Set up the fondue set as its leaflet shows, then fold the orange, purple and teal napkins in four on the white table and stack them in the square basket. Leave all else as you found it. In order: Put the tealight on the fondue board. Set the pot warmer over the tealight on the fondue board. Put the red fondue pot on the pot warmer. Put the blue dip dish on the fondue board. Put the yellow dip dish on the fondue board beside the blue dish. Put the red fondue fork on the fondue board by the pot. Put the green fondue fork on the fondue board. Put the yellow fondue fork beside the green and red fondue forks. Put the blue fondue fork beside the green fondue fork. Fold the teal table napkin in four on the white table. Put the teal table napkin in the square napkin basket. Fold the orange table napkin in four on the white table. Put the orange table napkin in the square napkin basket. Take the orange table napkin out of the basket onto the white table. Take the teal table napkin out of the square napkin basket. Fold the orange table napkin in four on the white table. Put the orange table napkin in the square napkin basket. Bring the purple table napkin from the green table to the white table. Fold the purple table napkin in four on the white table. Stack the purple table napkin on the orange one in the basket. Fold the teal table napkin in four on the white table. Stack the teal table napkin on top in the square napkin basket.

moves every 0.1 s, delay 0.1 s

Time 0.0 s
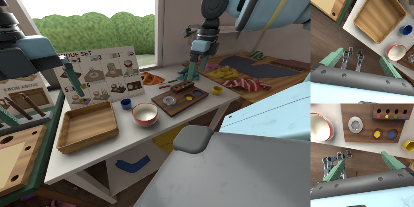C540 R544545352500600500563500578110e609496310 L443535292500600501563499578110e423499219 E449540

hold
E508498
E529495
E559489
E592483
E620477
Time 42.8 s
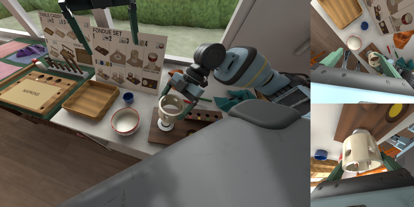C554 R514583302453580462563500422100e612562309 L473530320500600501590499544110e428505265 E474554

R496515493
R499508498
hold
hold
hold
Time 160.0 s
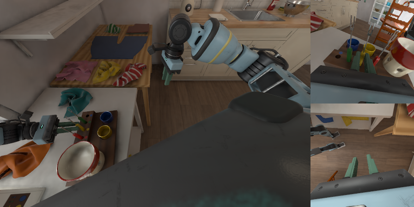C554 R513583344486599496473500596028e592551326 L413608299590533527529500404014e376533233 E474554

hold
hold
hold
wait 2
L495498498
L490495497
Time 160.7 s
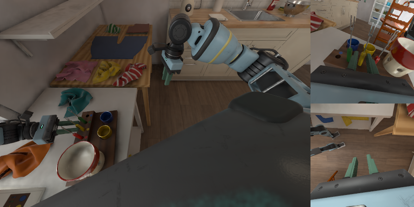C554 R513583344486599496473500596028e592551326 L413608299590533527529500404025e376534233 E474554

L485490496
L483487495
L484484495
L486482496
L488480497
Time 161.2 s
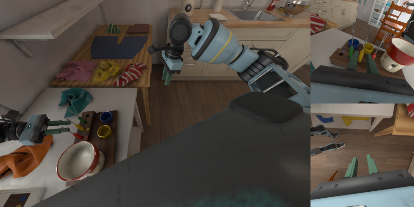C554 R513583344486599496473500596028e592551326 L405603297590533527529500404025e374531230 E474554

L490480497
L494484498
L497489499
hold
hold
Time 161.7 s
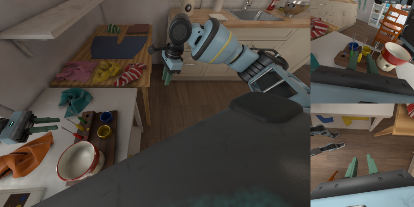C554 R513583344486599496473500596028e592551326 L401594295590533527529500404025e373525226 E474554

L500500500
hold
L500498500
L499489500500501502500
L498479499499502506500
L497468497497502509500e501471486
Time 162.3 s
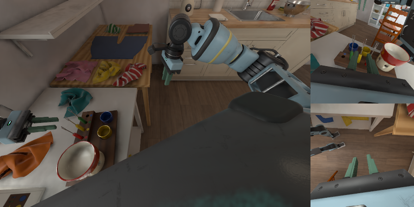C554 R513583344486599496473500596028e592551326 L401592295590533527529500404025e373523226 E474554

L496463495497503511500e502468482
L494461493497504513500e504467483
L492463491497505515500e506468484
L491469488497507515500e507473487
L490474484498508515500e506477486
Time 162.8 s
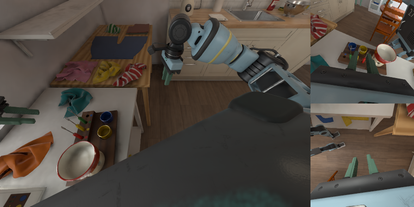C554 R513583344486599496473500596028e592551326 L398573292582554519523501403025e375507217 E474554

L489478479499509515500e505480482
L488479474499510516500e506479480
L487482472498509516500
L487483470499509516500
L487487469499509515500
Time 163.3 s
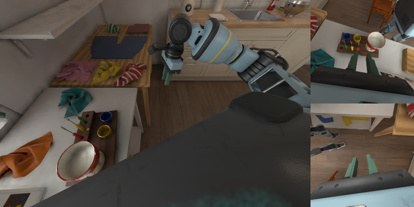C554 R513583344486599496473500596028e592551326 L391560280564576506507502400025e379495207 E474554

L486488469499510515500
L485490470500511514500
L485492471501512513500
L486493471503513511500
L486494471504514510500
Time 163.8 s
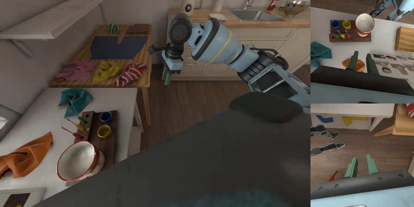C554 R513583344486599496473500596028e592551326 L384554264542591497488502401025e383486194 E474554

L486494471505514510500
L486494471505514509500
L486494471505515509500
L486495470505515509500
L485495470505514510500
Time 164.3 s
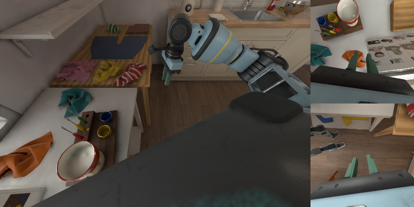C554 R513583344486599496473500596028e592551326 L376551248524597497462506408025e384488176 E474554

L485496470505514510500
L484496470505515509500
L483497470505515509500
L482497470505514510500
L482498470505514510500
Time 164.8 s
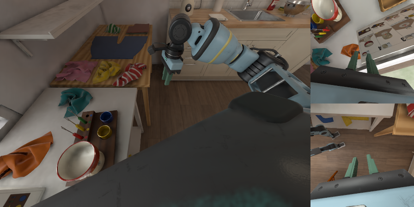C554 R513583344485599496473500596028e592551326 L367549232506600503437506422025e387496156 E474554

L480498470504514510500
L479498470504515509500
L478499470505515504500
L478501470506516499500
L476502469506516497500
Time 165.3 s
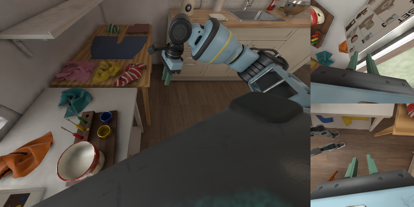C554 R513583344485599496473500596028e592551326 L357548215493599513418502443025e395502140 E474554

L474503468506516497500e506510489
L473504468505516497500
L472505468505516497500
L473507470506516497500
L475509472506516497500
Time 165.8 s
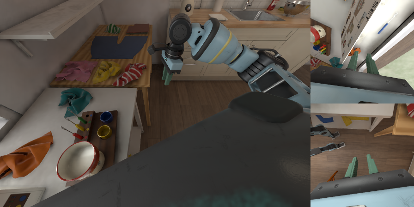C554 R513583344485599496473500596028e592551326 L343550198505597525405512470025e397509135 E474554

L476512473505515497500
L478517475504512498500
L480526478502509499500
L483534481502507499500
L486538484502506499500
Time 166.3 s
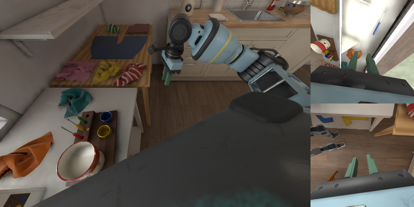C554 R513583344486599496473500596028e592551326 L330558184516594531402518495025e392517137 E474554

L488538487501505499500
L491529491501503500500
L494520495501502500500
L498510497500501500500
hold
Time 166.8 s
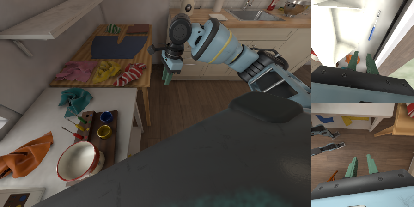C554 R513583344486599496473500596028e592551326 L325575178520592532402520504025e388522139 E474554

hold
hold
hold
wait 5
Le500494502
Le500487504
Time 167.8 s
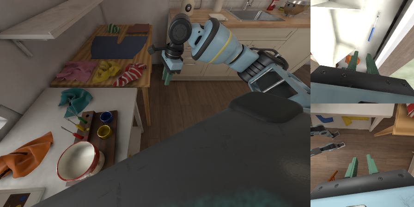C554 R513583344486599496473500596028e592551326 L325576177520593532402520504025e387522140 E474554

L500500500e500482506
Le500481507
Le499482508
Le499483509
Le499483510
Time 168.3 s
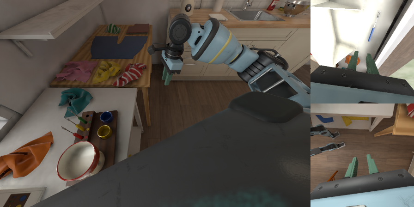C554 R513583344486599496473500596028e592551326 L324576178520593532402520504025e387514143 E474554

L500500500e499484511
L501500499e499484511
Le498485512
L500500499e498485514
Le497486516
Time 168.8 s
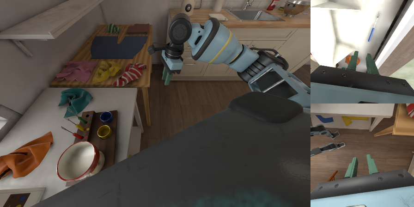C554 R513583344486599496473500596028e592551326 L324576177520593532402520504025e387505149 E474554

Le497486516
Le497487516
Le497488517
Le496491517
L500500499e496492517
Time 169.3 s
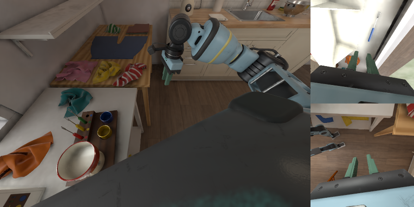C554 R513583344486599496473500596028e592551326 L324576178520593532402520504025e385498158 E474554

L500500499500499500500e496492518
Le496494516
hold
hold
hold
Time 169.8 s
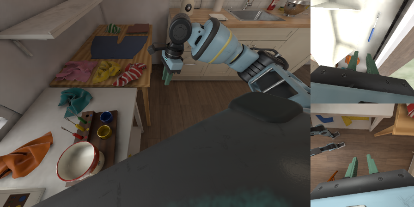C554 R513583344486599496473500596028e592551325 L324576177520593532402520504025e384494165 E474554

L500509499
L500518500
L500527500
L499532500
L499535499
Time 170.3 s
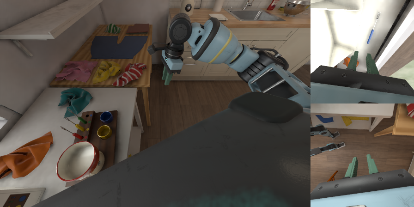C554 R513583344486599496473500596028e592551325 L324585177520593532402520504025e382497164 E474554

L499535499
L499535500500501500500
L499535500
L499535500e491522501
L499533500
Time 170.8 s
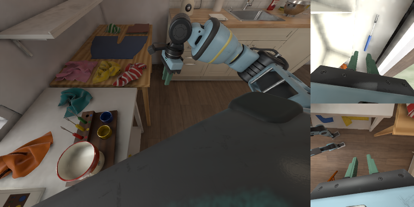C554 R513583344486599496473500596028e592551326 L324604177521592532402520505025e377509163 E474554

L500526500
L500518500
L500508500
hold
hold
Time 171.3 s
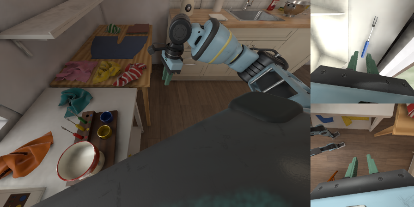C554 R513583344486599496473500596028e592551326 L323614177521593532402520505025e374518163 E474554

hold
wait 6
Le498498506
Le497497510
L499500499e497497511
Le497498510
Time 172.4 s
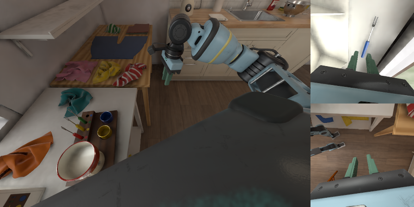C554 R513583344486599496473500596028e592551326 L323614177520593532402520505025e373517165 E474554

hold
hold
hold
L501504500
L501509500
L501513500500499501500
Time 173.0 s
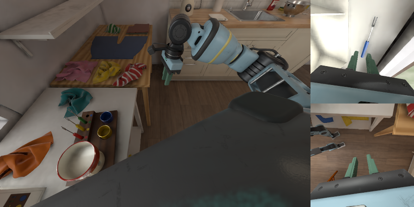C554 R513583344486599496473500596028e592551326 L323614178520593532402520505025e373517167 E474554

L500515500
L501516500
L501516499499500501500
L500513499
L500509500
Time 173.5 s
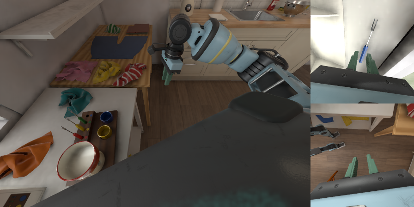C554 R513583344486599496473500596028e592551326 L324622177519593532402519504025e372522166 E474554

hold
hold
L500500500
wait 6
L500503500
L499507500
